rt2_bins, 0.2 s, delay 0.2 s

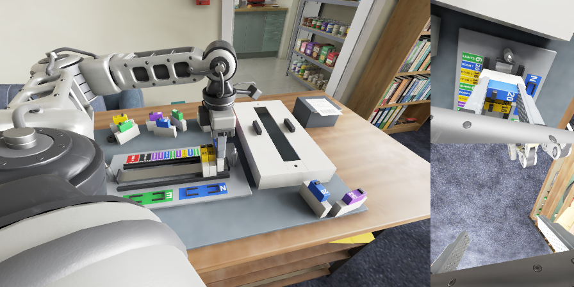R 298 -358 301, 0 0 -100, 0 100 0, 110. L 345 333 94, 0 0 -100, -53 -85 0, 42. Base. Head 49 40. Camera 96 64 412, 51 58 -64, 75 -66 0

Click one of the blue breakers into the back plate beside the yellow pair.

0 128 128 128 128 128 128 0 128 128 121 128 128 128 188 128 128 128 128 128
